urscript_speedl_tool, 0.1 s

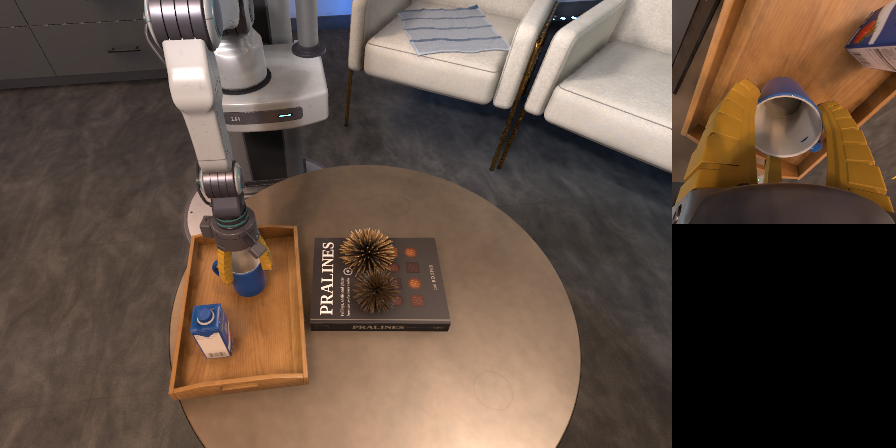R -207 743 532, 0 100 -7, -56 -5 -83, 76. Camera 1258, -1 75 66, 100 1 0

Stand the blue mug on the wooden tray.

speedl(in_tool([0.003, -0.002, 0.011, 0.00, 0.00, 0.00]), a=5)
rq_move(13)
